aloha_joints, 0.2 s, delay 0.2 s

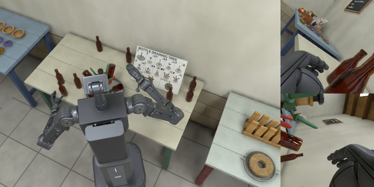R joints -17 51 0 136 13 -24 -1, 475 -238 257, 83 -7 -56, 44 69 57, 81, tips 13 -10 103, 18 89 104, 3 90 105, -10 90 103, -23 88 85. L joints -11 41 -16 85 62 24 67, 508 355 70, 80 -60 -7, -60 -80 0, 66, tips 13 -4 105, 18 -81 106, 3 -85 106, -10 -83 102, -24 -83 88. Torso joints 708. Base. Camera -671 -94 1727, 53 -9 -84, -19 -98 -1
[-0.185, 0.719, -0.277, 1.480, 1.090, 0.411, 1.162, 0.82, 0.013, -0.004, 0.105, 0.018, -0.081, 0.106, 0.003, -0.085, 0.106, -0.010, -0.083, 0.102, -0.024, -0.083, 0.088, -0.292, 0.894, 0.004, 2.379, 0.232, -0.421, -0.025, 1.00, 0.013, -0.010, 0.103, 0.018, 0.089, 0.104, 0.003, 0.090, 0.105, -0.010, 0.090, 0.103, -0.023, 0.088, 0.085, 0.708, 0.000, 0.000, 0.000]

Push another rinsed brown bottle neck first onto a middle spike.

[-0.072, 0.622, -0.297, 1.418, 1.082, 0.348, 1.091, 0.73, 0.013, -0.013, 0.105, 0.018, -0.074, 0.106, 0.003, -0.079, 0.105, -0.010, -0.080, 0.102, -0.024, -0.080, 0.089, -0.292, 0.894, 0.004, 2.379, 0.232, -0.420, -0.025, 1.00, 0.013, -0.010, 0.103, 0.018, 0.089, 0.104, 0.003, 0.090, 0.106, -0.010, 0.089, 0.102, -0.023, 0.088, 0.086, 0.708, 0.000, 0.000, 0.000]
